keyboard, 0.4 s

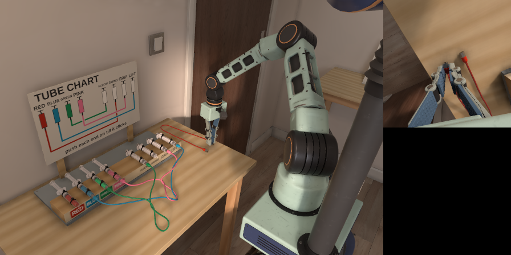R 116 745 1087, 0 100 0, -77 0 -63, 10. Base. Camera 781, 2 53 85, 100 -4 0

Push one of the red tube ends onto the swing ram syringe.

> a8 r78 s20 e30 x10
